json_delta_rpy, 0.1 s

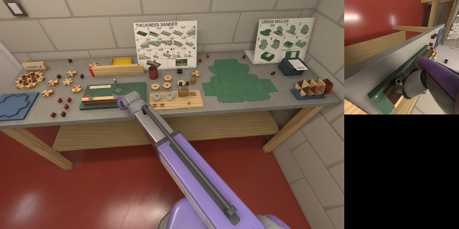R 518 617 46, 80 9 -59, -38 84 -38, 0, tips 15 35 123, 16 64 122, 6 35 81, -8 30 73, -17 31 66. Base. Camera 26 198 729, 57 20 -80, 33 -94 0

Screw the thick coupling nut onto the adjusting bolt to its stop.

{}
